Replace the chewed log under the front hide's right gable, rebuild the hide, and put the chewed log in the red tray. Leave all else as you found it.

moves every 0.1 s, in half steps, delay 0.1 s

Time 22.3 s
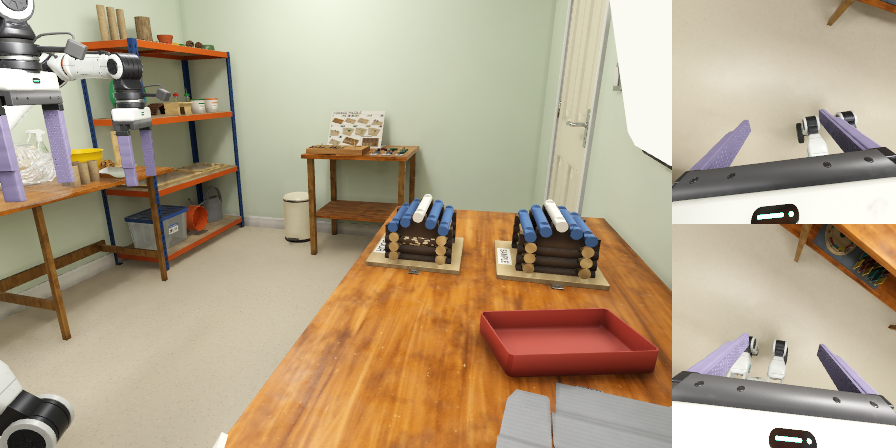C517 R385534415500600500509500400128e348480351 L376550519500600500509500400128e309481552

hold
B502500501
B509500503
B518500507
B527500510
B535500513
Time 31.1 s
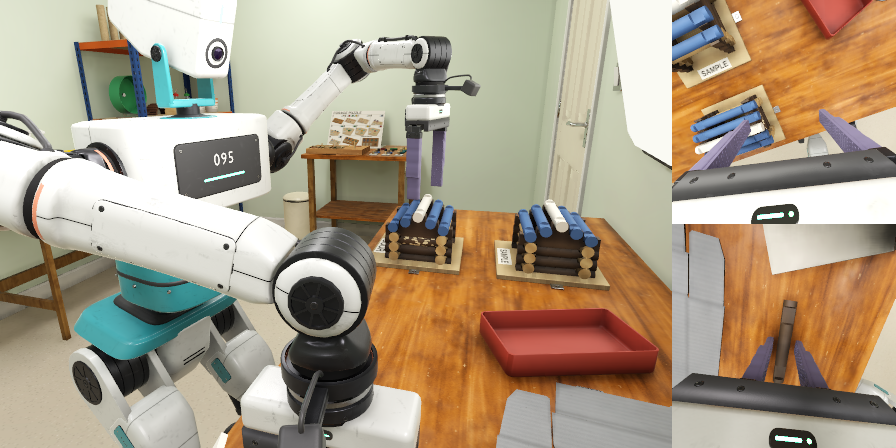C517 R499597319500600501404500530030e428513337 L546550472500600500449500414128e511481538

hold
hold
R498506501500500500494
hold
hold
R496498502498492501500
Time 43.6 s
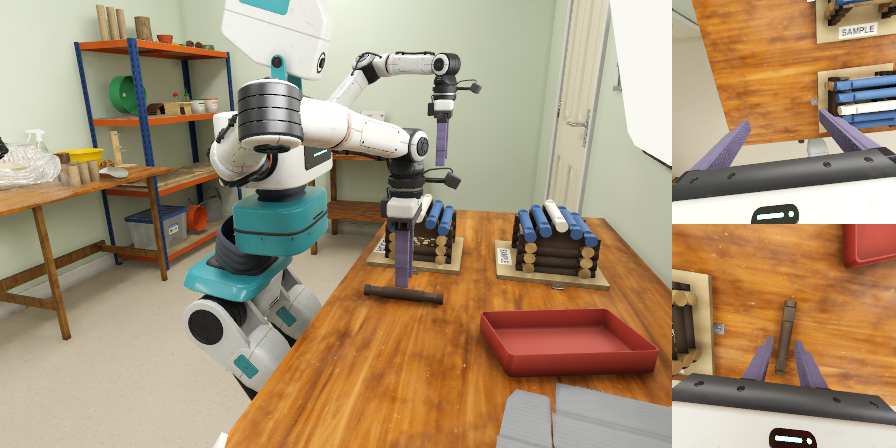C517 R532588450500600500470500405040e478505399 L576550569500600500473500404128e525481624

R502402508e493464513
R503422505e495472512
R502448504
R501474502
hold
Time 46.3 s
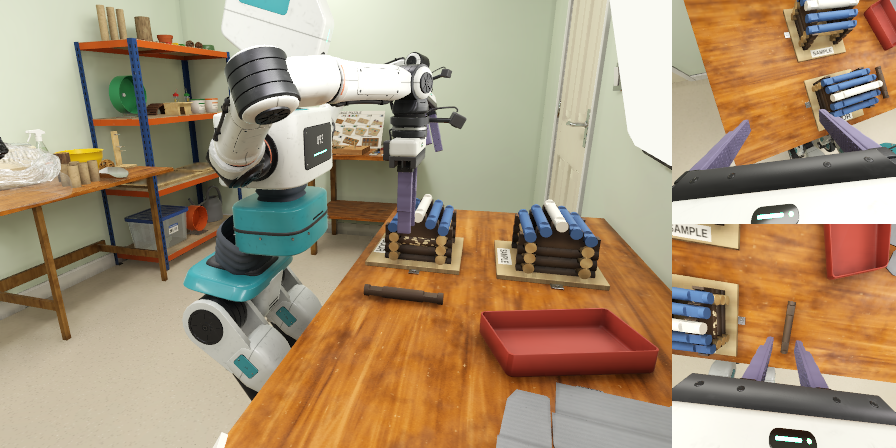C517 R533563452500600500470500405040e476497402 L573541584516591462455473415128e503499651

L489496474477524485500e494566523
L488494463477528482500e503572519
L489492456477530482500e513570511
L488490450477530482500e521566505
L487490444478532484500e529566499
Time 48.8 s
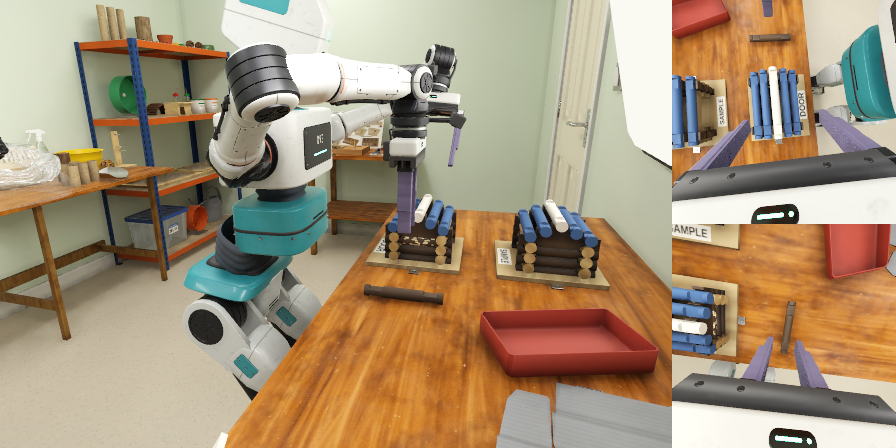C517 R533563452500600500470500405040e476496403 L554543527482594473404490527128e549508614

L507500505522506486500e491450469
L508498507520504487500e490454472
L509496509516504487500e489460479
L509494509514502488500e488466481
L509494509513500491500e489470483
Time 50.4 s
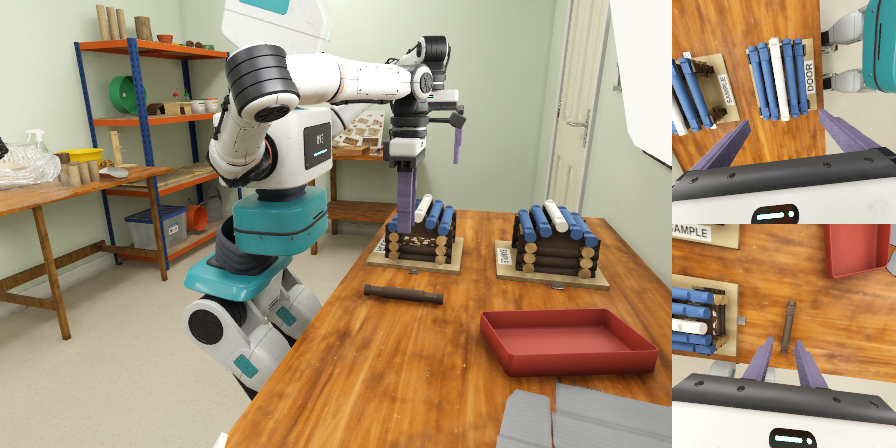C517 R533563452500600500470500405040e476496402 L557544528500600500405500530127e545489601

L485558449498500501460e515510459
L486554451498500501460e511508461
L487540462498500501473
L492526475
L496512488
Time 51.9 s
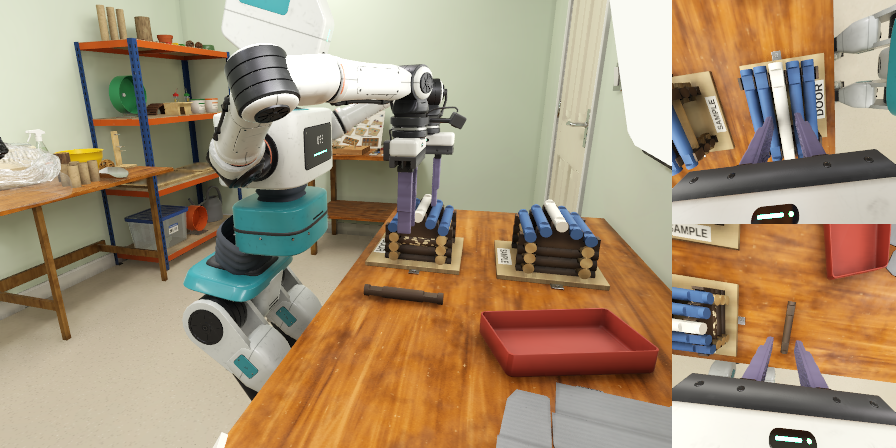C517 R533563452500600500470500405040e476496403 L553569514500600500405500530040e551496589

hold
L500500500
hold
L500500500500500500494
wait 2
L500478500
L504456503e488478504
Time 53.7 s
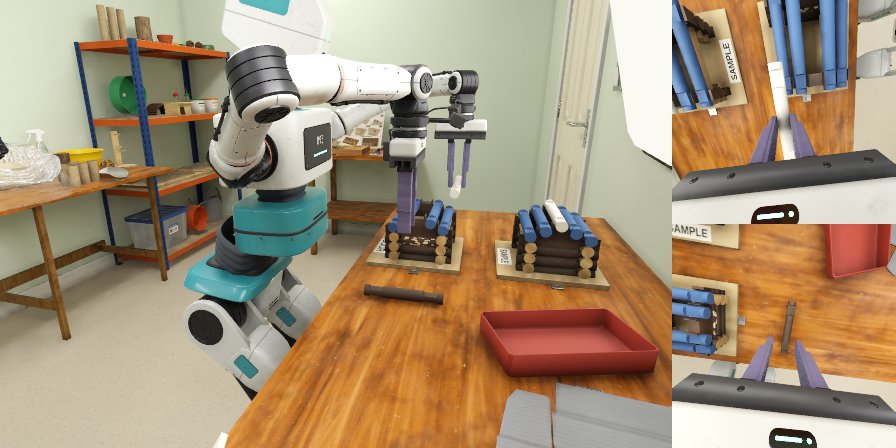C517 R533563452500600500470500405040e476496403 L583563543499600499405500530023e548500609

L570520570
L566528567
L561544561
L553560551e505524509
L535576534
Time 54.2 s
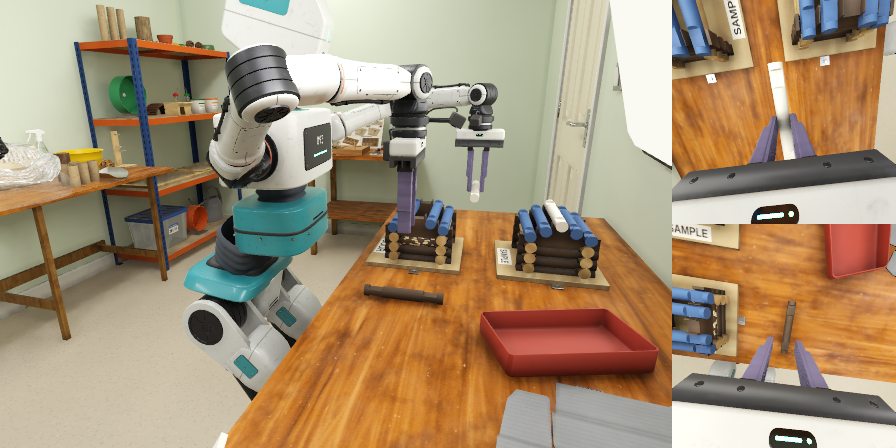C517 R533563452500600500470500405040e476496403 L601572562499600499405499530023e549508615

L517588516
L505590504
L500578500
L499554498
L499532498500500500517
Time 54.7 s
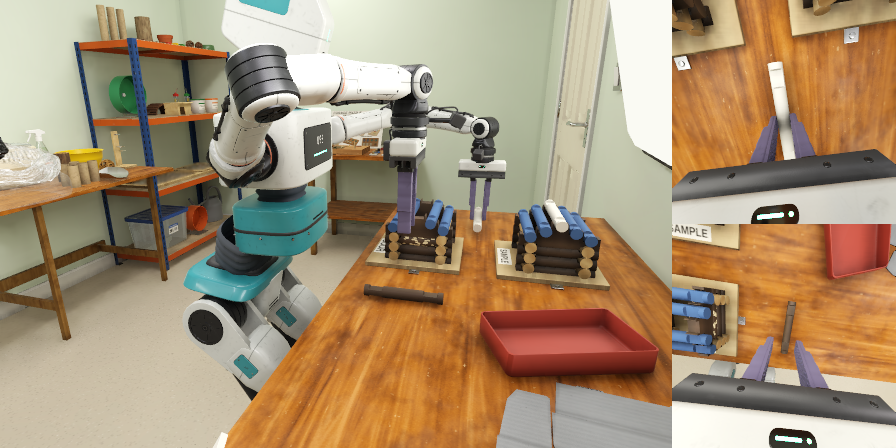C517 R533563452500600500470500405040e476496403 L604595565500600500405500530023e551517617

L500514500e501498497
hold
L500500500
hold
L500500500
hold
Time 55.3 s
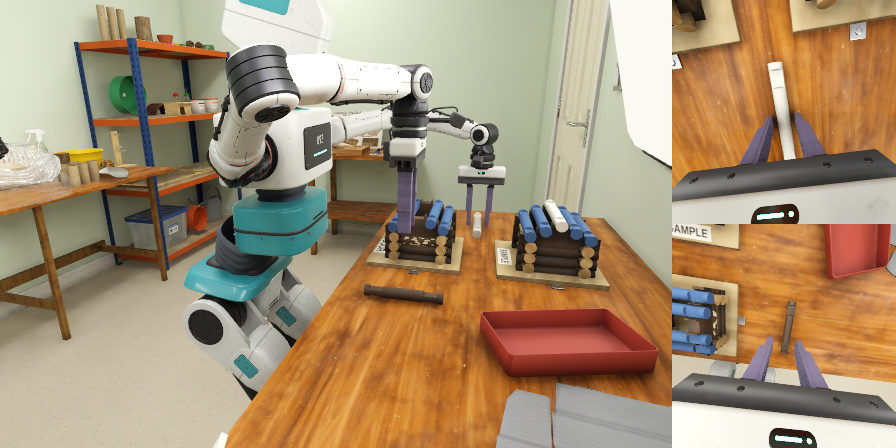C517 R533563452500600500470500405040e476496403 L604598565500600500405500530040e551518616

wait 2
L500478500
L500452500
L496428497
L492414493
L472420476e490462498
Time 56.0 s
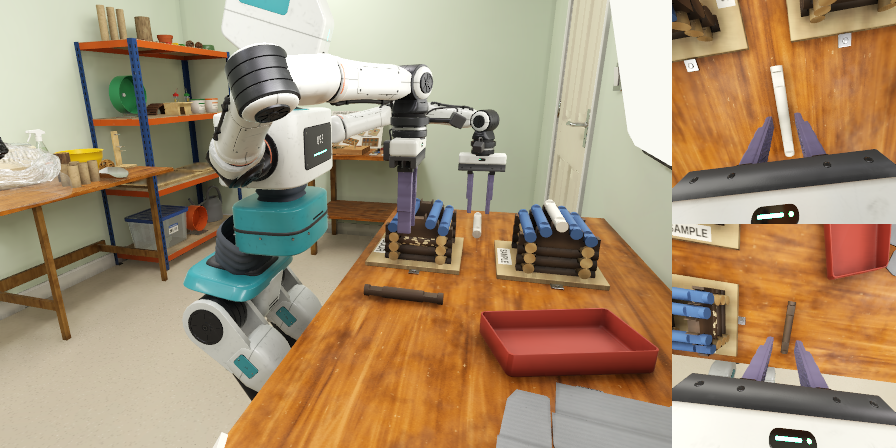C517 R533563452500600500470500405040e476496403 L604585564500600500405500530040e550515617

L451436458e491462496
L436456445
L428470438
L427476437
L427476437e501476479
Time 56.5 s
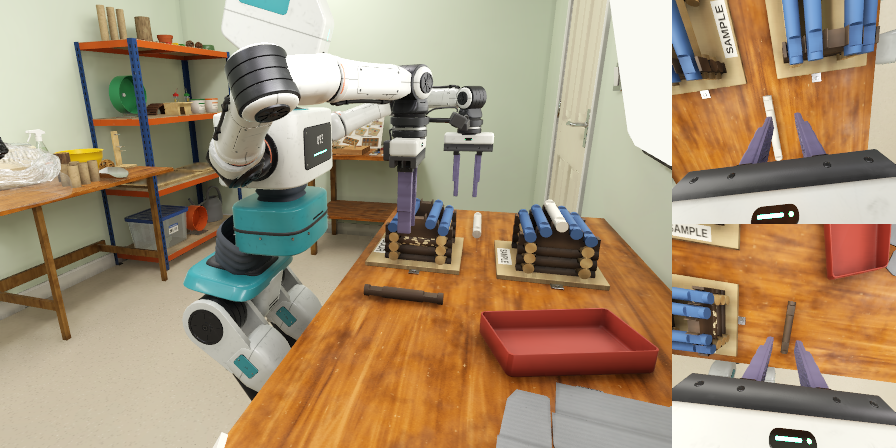C517 R533563452500600500470500405040e476496403 L588571551500600500405500530040e548506616

L425476437e501472475
L425476437e502474470
L427476437e502474465
L427476437e501472459
L425476437
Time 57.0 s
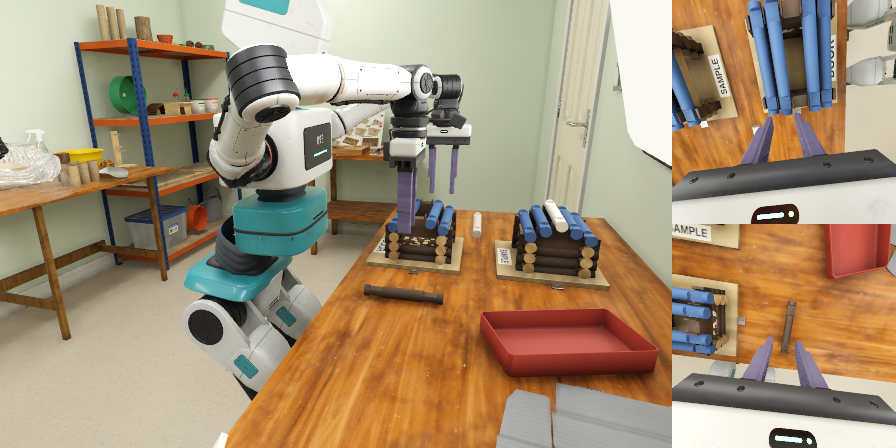C517 R533563452500600500470500405040e476496403 L567564534500600500405500530040e549499608

L425476437
L428482438
L435490444e498474447
L456510462
L479526481
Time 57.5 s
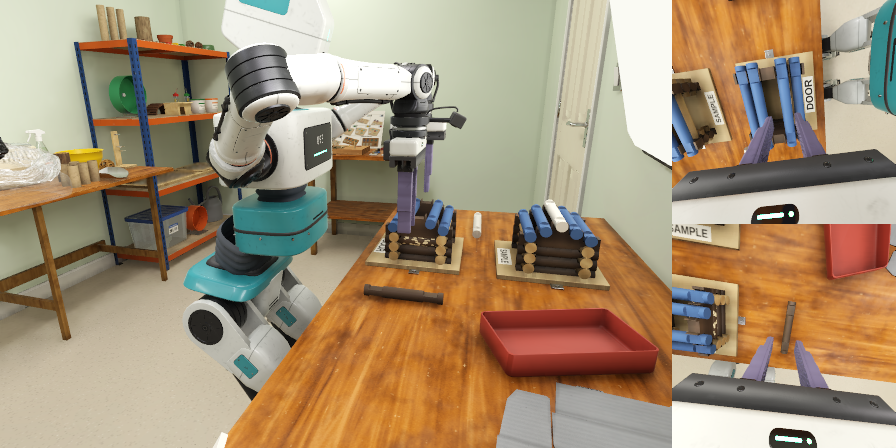C517 R533563452500600500470500405040e476496403 L548560517500600500405500530040e548491593

L495522494
hold
hold
hold
L500520500
L500538500
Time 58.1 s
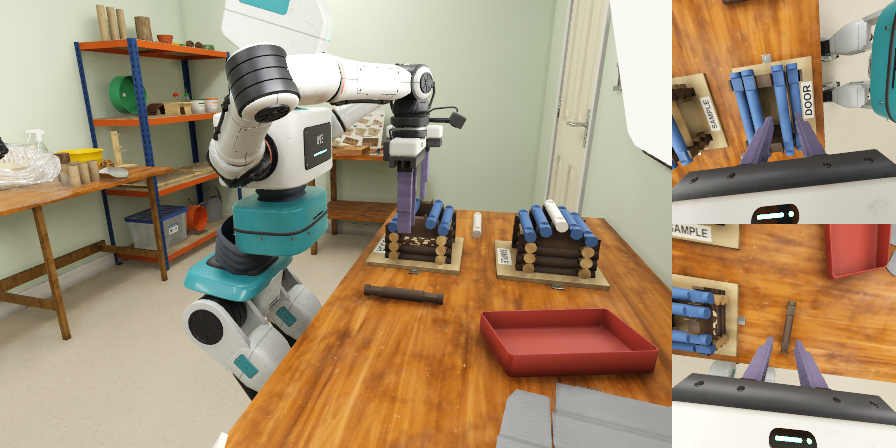C517 R533563452500600500470500405040e476496403 L546564516500600500405500530040e549492591

L500542500
L499538503
L500522500
hold
hold
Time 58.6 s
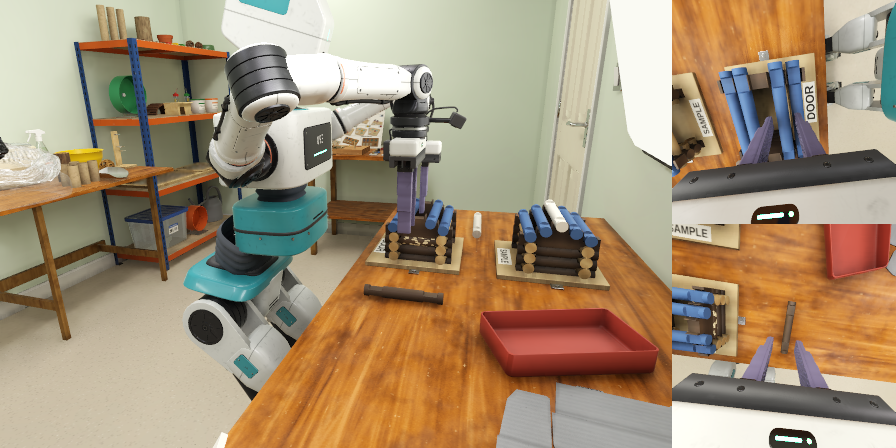C517 R533563452500600500470500405040e476496403 L546573516500600500405500530040e551496591

L500500500500500500479
hold
hold
L500502500
hold
hold
L500502500500500500494
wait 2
L500478500
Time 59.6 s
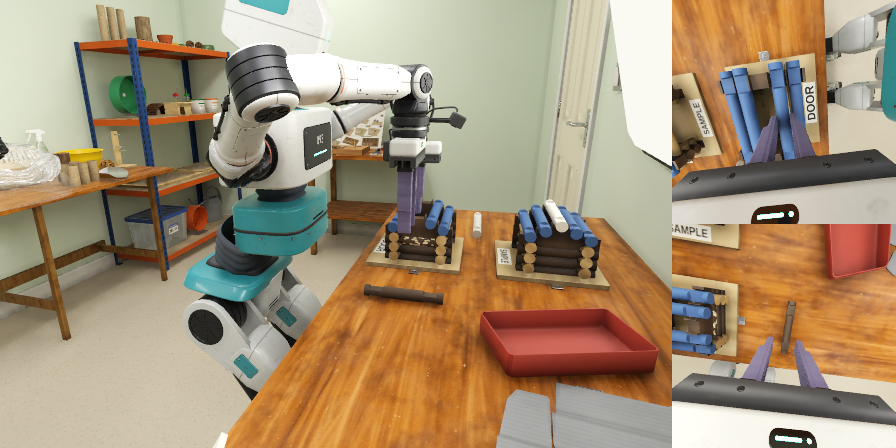C517 R533563452500600500470500405040e476496403 L546573516500600500405500530023e551496591

L501450502e487476505
L510426511e481468515
L521420523e482474525
L540450547e489496544
L561488570e494516562
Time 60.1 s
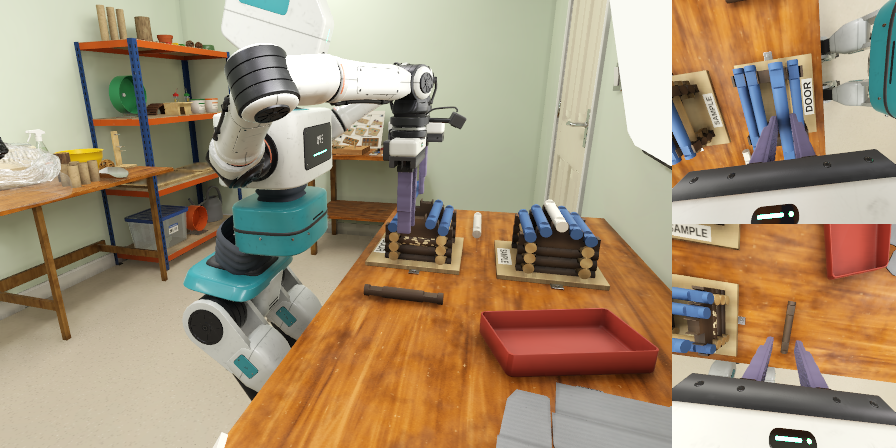C517 R533563452500600500470500405040e476496403 L548559519500600500405500530023e548491594

L570508579e495526568
L570512579e495528564
L568512580e492528558
L570514579e491530552
L570514579e490528546
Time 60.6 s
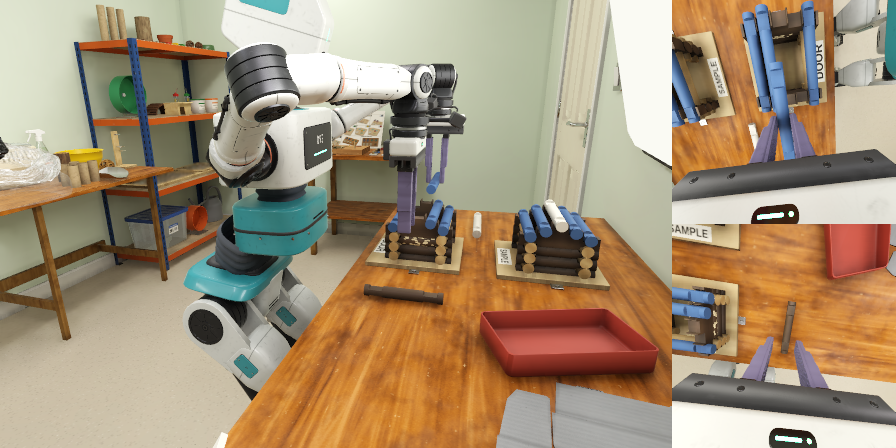C517 R533563452500600500470500405040e476496403 L567559539499600499405499530023e546498612

L570514579e489522539
L567516578e489520535
L565524574501500497500e491524530
L558546565e495530525
L546570550e502534517
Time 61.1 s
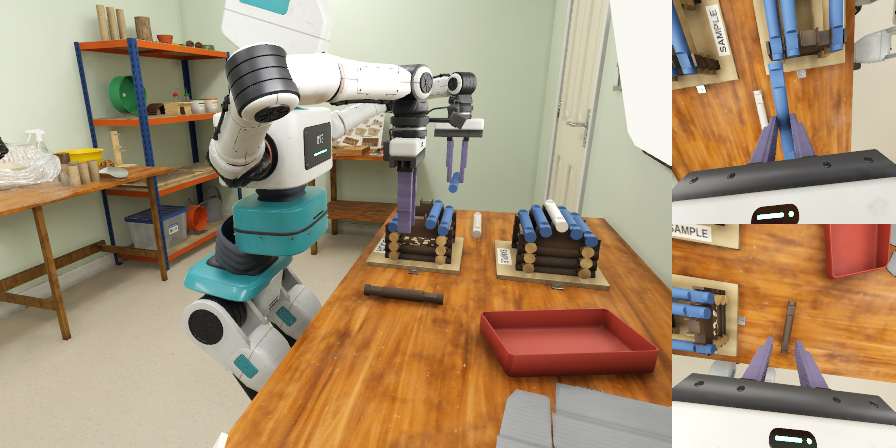C517 R533563452500600500470500405040e476496403 L586564561499600499405500530023e544505623

L526588529e503534514
L511598512e505536509
L504596503e506532503
L500586500
L499560498
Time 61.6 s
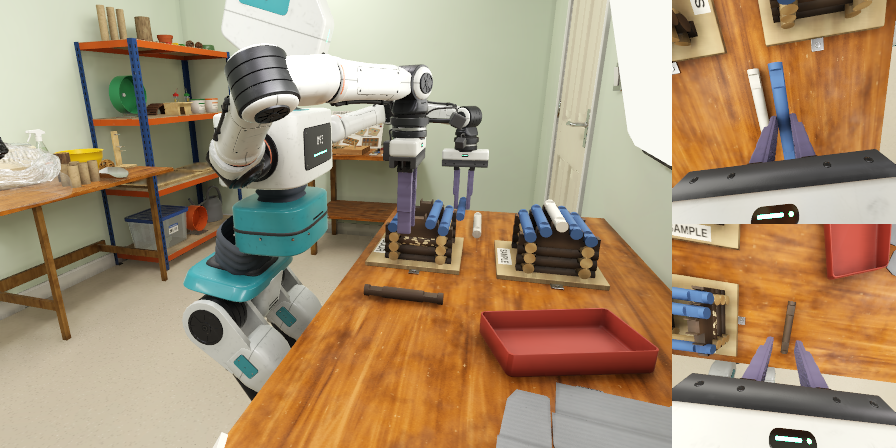C517 R533563452500600500470500405040e476496403 L593588569500600500405500530023e545515626

L499536498500500500517
L500516500
hold
hold
hold
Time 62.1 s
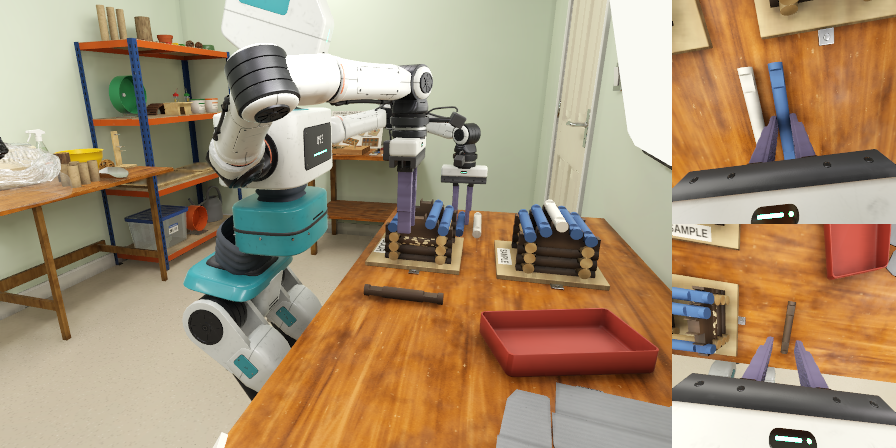C517 R533563452500600500470500405040e476496403 L593597569500600500405500530030e546518626

hold
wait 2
L500478500
L499452498
L498428496
L494412489e495462494
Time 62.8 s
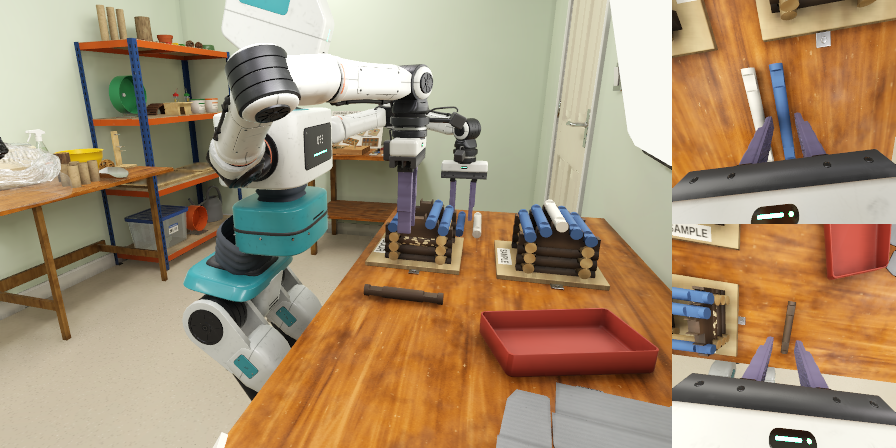C517 R533563452500600500470500405040e476496403 L593592568500600500405500530040e545517626

L481418467
L468434442
L460454426
L453468418
L452472415e515472452
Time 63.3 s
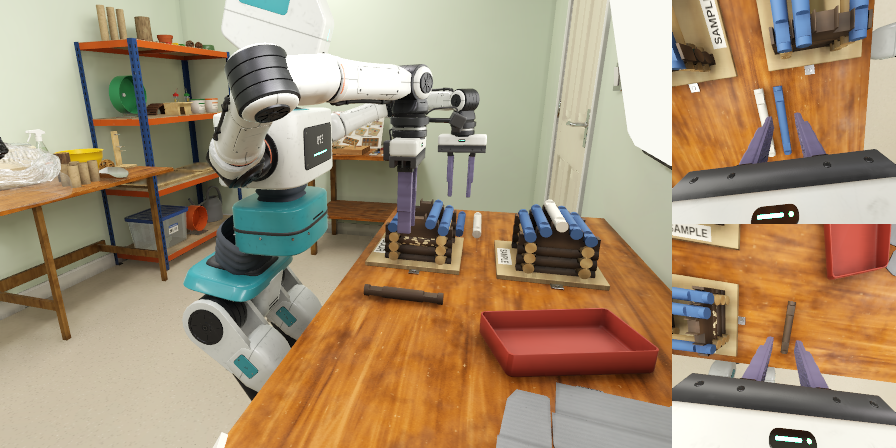C517 R533563452500600500470500405040e476496403 L586573557500600500405500530040e546508620

L452472415e514468448
L452472415e514472443
L452472415e512474440
L452472415e508474437
L452472417e506474434
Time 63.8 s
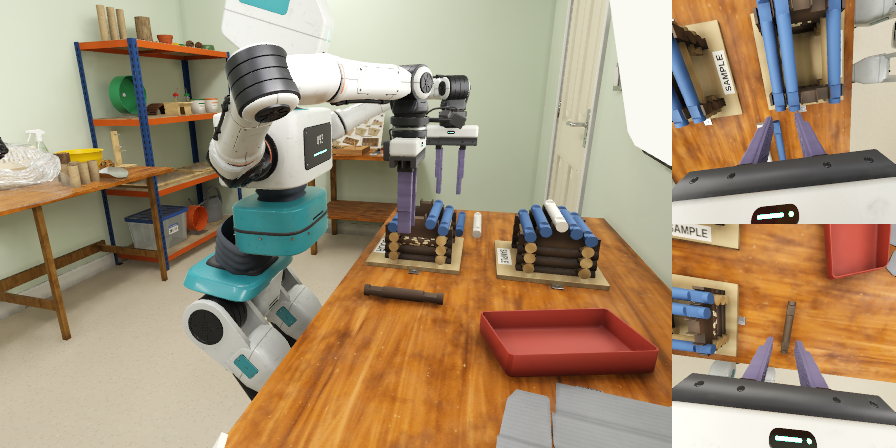C517 R533563452500600500470500405040e476496403 L572565533500600501405500530040e550500605

L453478418e503476431
L455486422
L471508448
L487526475
L496522493
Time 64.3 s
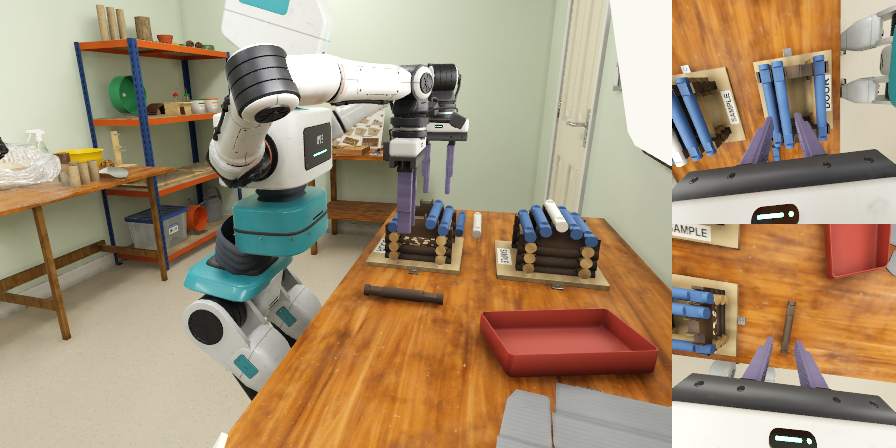C517 R533563452500600500470500405040e476496403 L560561513500600501405500530040e551495587

hold
hold
hold
L502520499
L502538499
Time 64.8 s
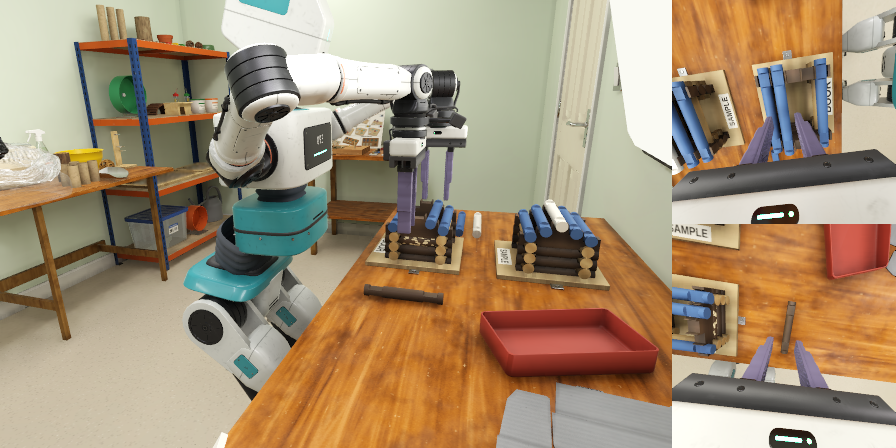C517 R533563452500600500470500405040e476496403 L560564512500600500405500530040e552496586

L500542500
L500536500e504510503
L500522500
hold
hold
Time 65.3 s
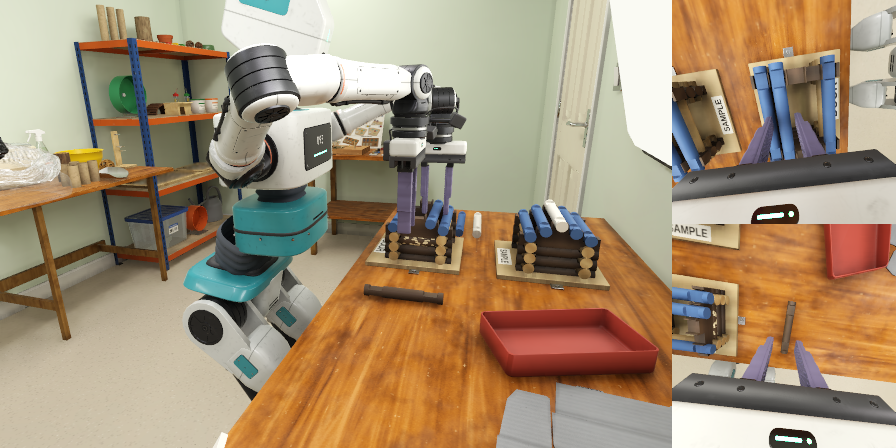C517 R533563452500600500470500405040e476496403 L560573512500600500405500530040e553499586

L500500500500500500479
L500502500
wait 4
L500500500500500500494
hold
hold
L500478500
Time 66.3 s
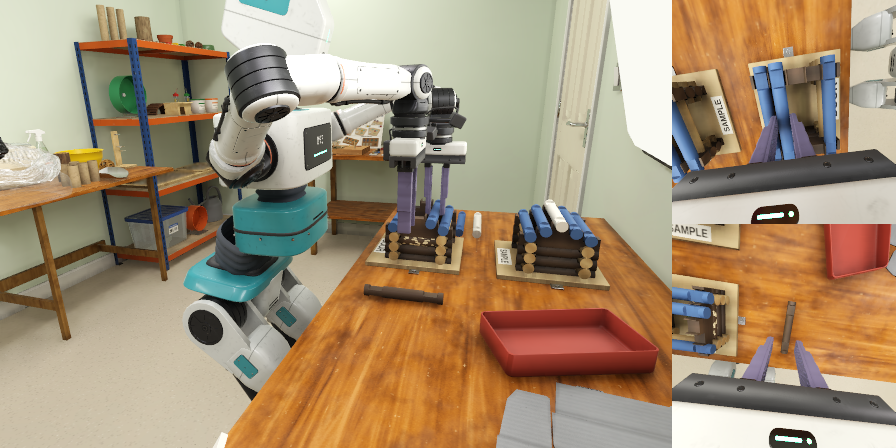C517 R533563452500600500470500405040e476496403 L560573512500600500405500530023e553500586

L501454502
L506432508
L517424516e485472515
L541458535e492488529
L562502554500500500500e501512542
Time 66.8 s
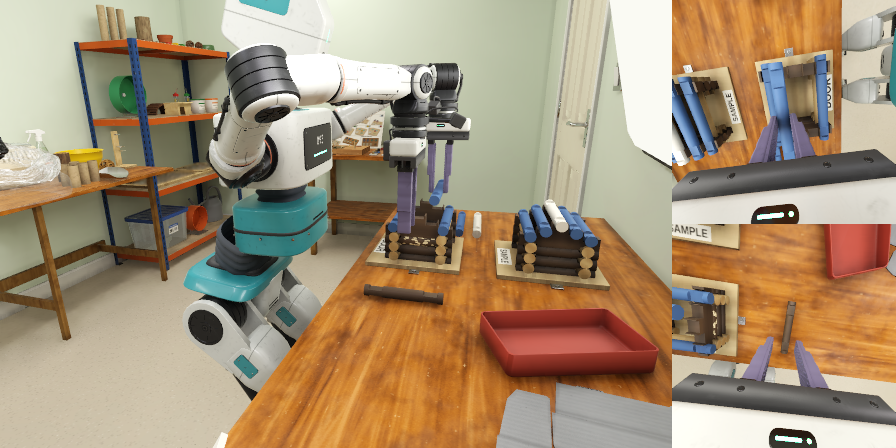C517 R533563452500600500470500405040e476496403 L563558514500600500405500531023e551495588

L571528564e506526546
L571534564e505528545
L571534563e504528538
L571534563e503528532
L571534563e501526529
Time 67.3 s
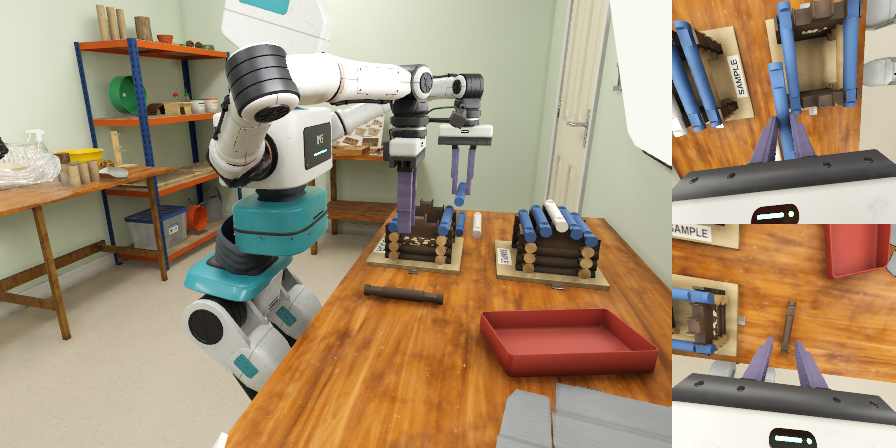C517 R533563452500600500470500405040e476496403 L583566532500600500405500530023e552501599

L570534561e501524524
L570534561e503524519
L571534563e505526513
L572534562e505526509
L570536561e506524503
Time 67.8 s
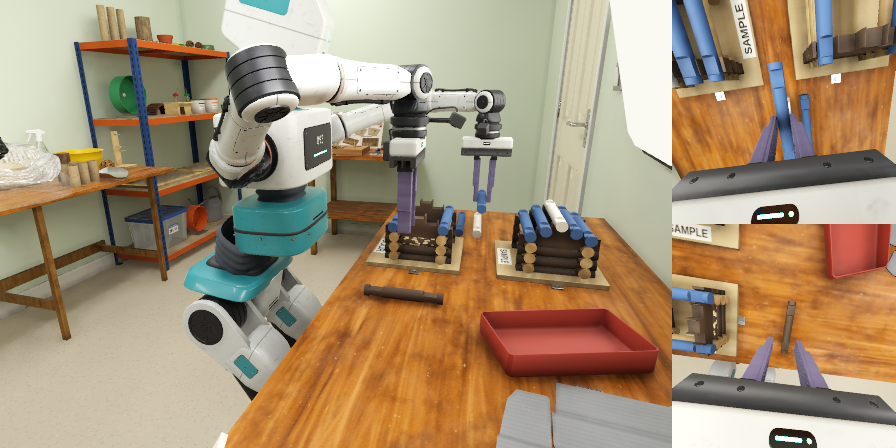C517 R533563452500600500470500405040e476496403 L602576549499600500405499530023e553508605

L564546555
L553558547
L533568528
L512570510
L502554499
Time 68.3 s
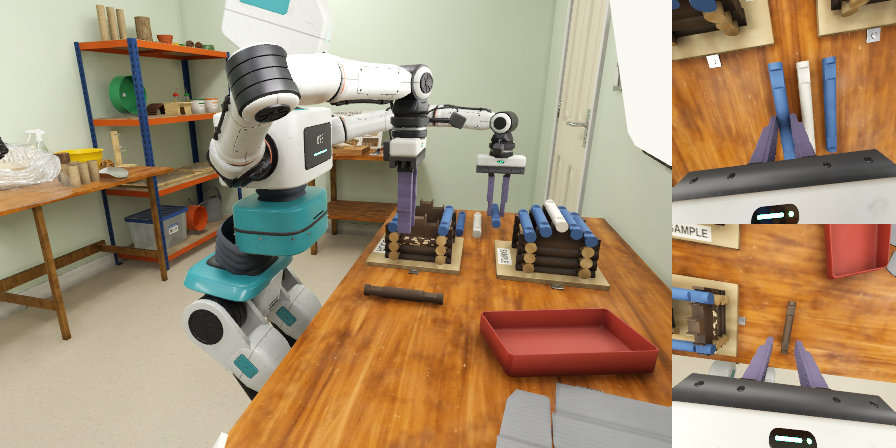C517 R533563452500600500470500405040e476496403 L616591561499600500405500530023e555517605

L499532498499500498517
L499514498
L500506500500500500500
hold
hold
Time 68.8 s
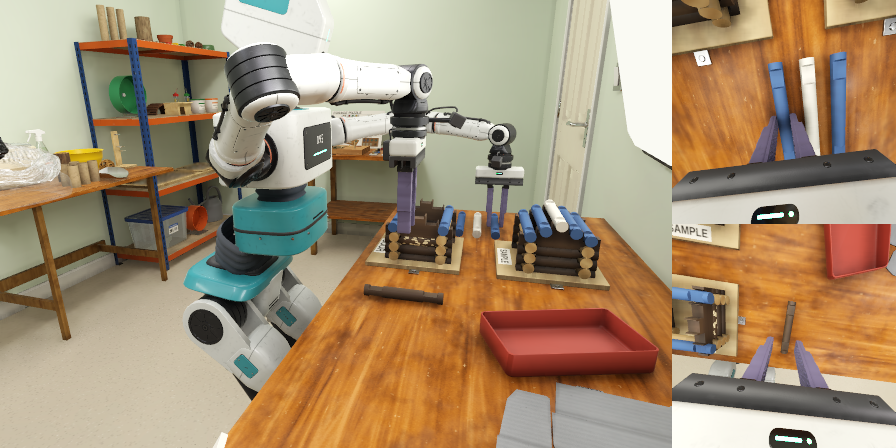C517 R533563452500600500470500405040e476496403 L616598561500600500405500530023e556521605

hold
hold
hold
hold
L500476500e497482499
L499452498
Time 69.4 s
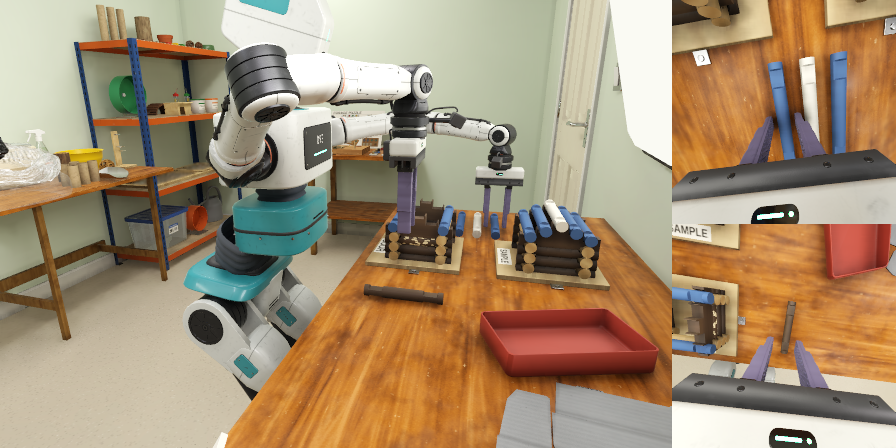C517 R533563452500600500470500405040e476496403 L616598561500600500405500530040e556522605

L494426497
L487412493
L469410484
L450422472e487456509
L433442462e484460513
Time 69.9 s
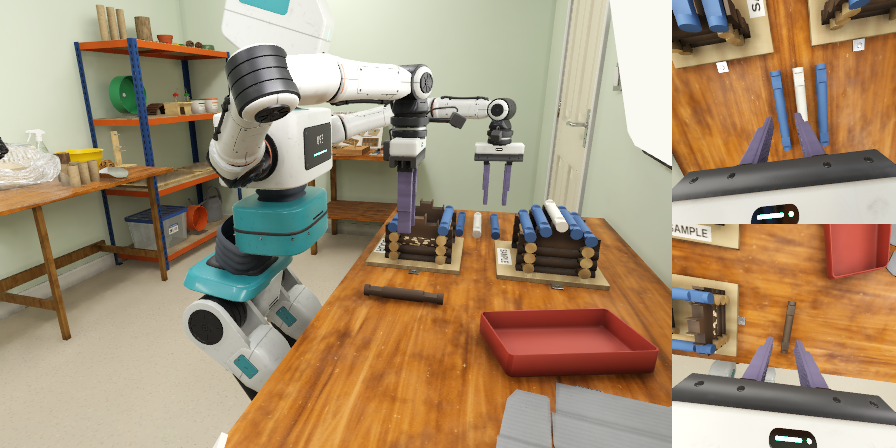C517 R533563452500600500470500405040e476496403 L613578559501600500405501531040e554512606

L422462457
L415478454
L413486450
L413490450
L413490448e495478494
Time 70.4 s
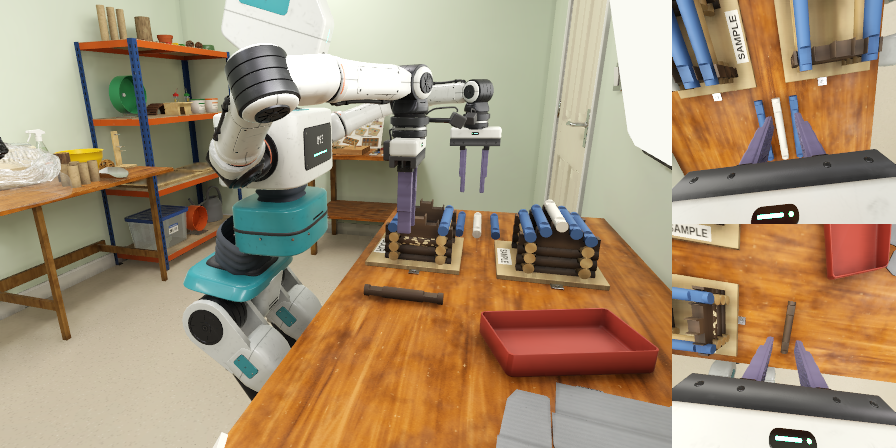C517 R533563452500600500470500405040e476496403 L591568547501600500405501530040e550505610

L411490449e494476489
L412488451e498480483
L412490451e500480478
L411488449e499476471
L411490449e500476464
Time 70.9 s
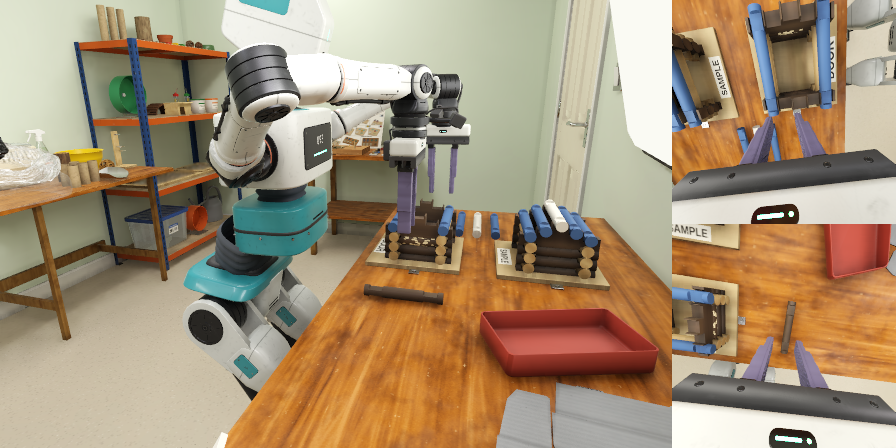C517 R533563452500600500470500405040e476496403 L566564533501600500405501530040e549499607

L413490450e499476460
L416494451e499476455
L422502457e499480455
L447518471e502494470
L477530487e506506486
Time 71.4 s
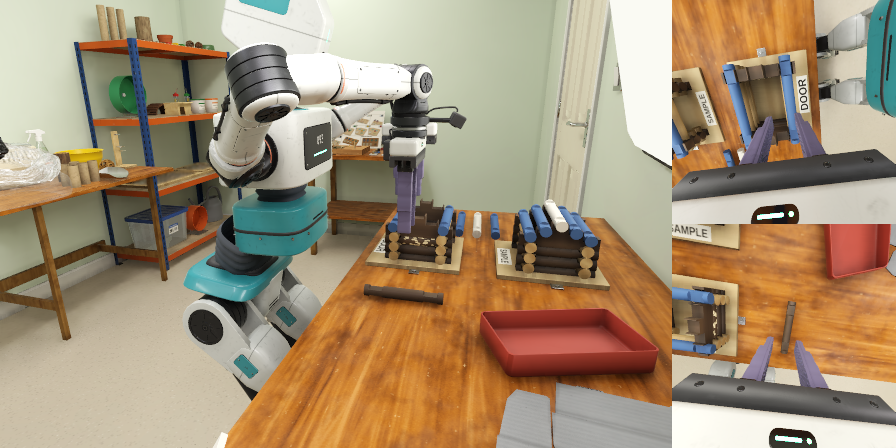C517 R533563452500600500470500405040e476496403 L542563520501600500405501530040e548492595

L494524497
hold
hold
L502498499
L502502499
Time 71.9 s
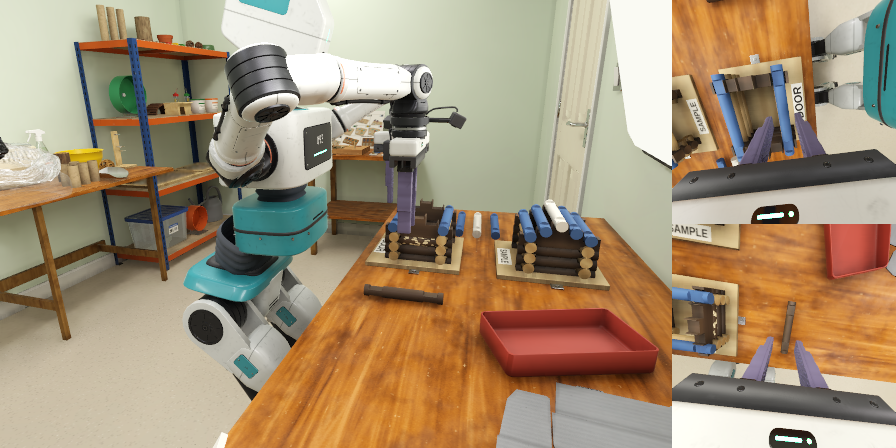C517 R533563452500600500470500405040e476496403 L539567518500600500405500530040e549493593

L502516499
L500532500
L500540500
L500538500500500500479
L500528500
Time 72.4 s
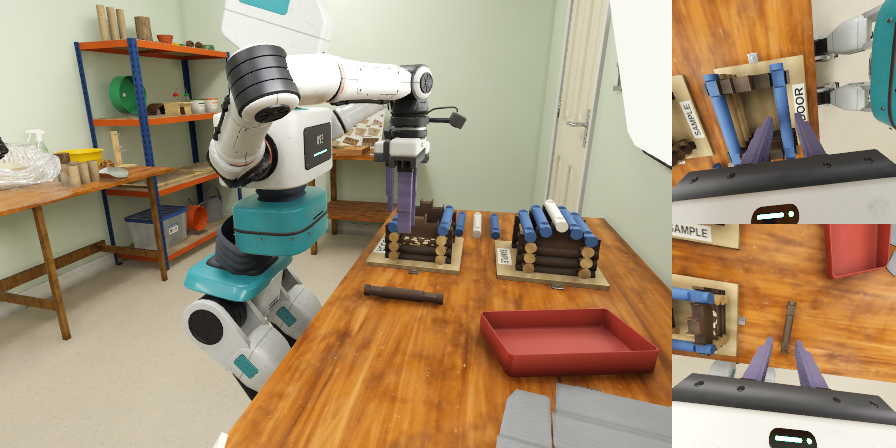C517 R533563452500600500470500405040e476496403 L539574518500600500405500530040e551495592

L500518500
L500510500
hold
L500500500
hold
L500500500500500500494
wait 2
L500476500e493486504
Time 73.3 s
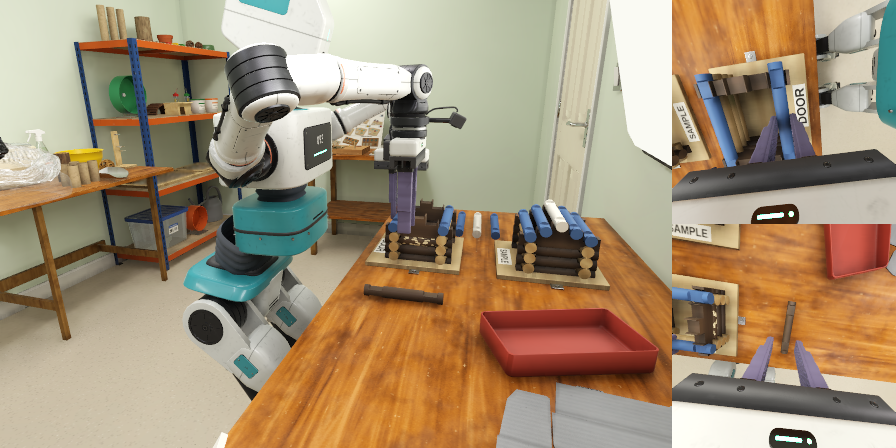C517 R533563452500600500470500405040e476496403 L539578518500600500405500531023e552497591

L501450502e487474509
L502428512e482472523
L503422532e478476541
L506456564e479494569
L509496592e481518593
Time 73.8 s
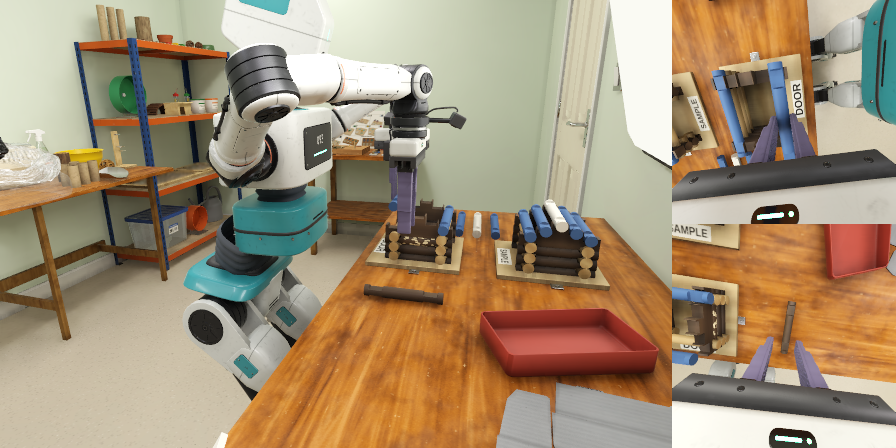C517 R533564452500600500470500405040e476496403 L540563522500600499405501531023e548492597

L511518605e476532602
L508524604e471538601
L508524604e463544598
L511524605e453548596
L511524605
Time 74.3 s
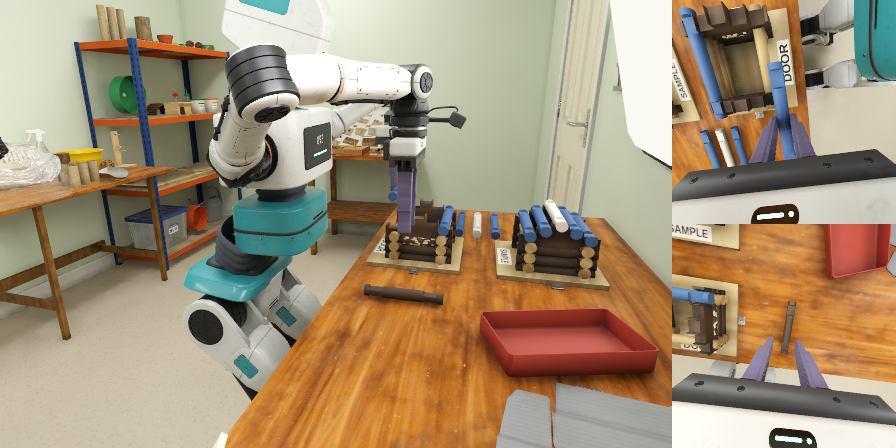C517 R533563452500600500470500405040e476496403 L543566549500600499405501531023e540501625

L510524603
L509528601
L511538596
L508562572
L505584545
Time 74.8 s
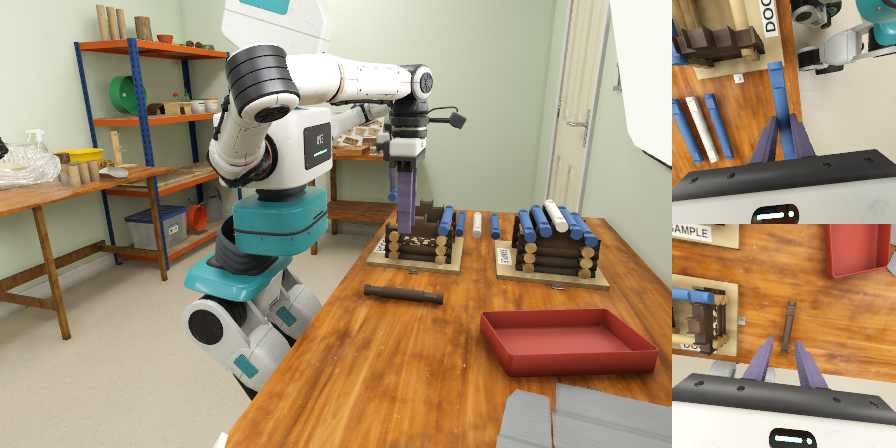C517 R533563452500600500470500405040e476496402 L546575577500600499405500531023e522519648

L503590519
L503584505
L500562500
L499536498500500500517
L500516500
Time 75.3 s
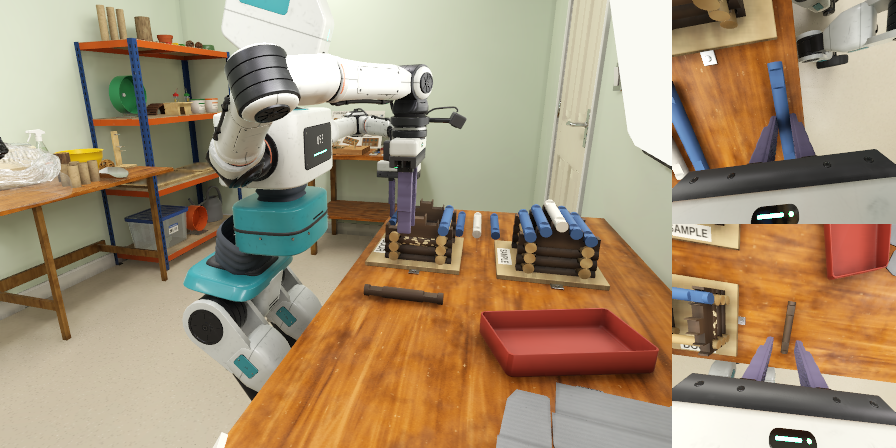C517 R533563452500600500470500405040e476496403 L546597583500600500405500531023e516527652

hold
L502502499
hold
L500500500
hold
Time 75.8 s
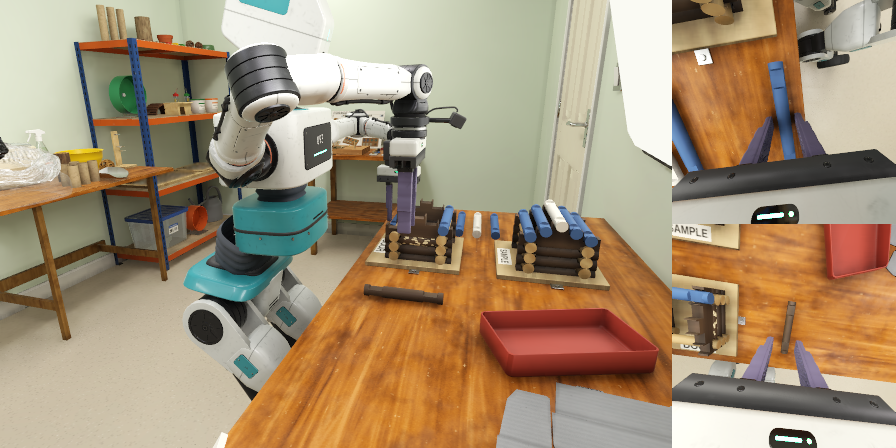C517 R533563452500600500470500405040e476496403 L546599583500600500405500531040e517527652

hold
hold
L500476500
L499450498
L503428492
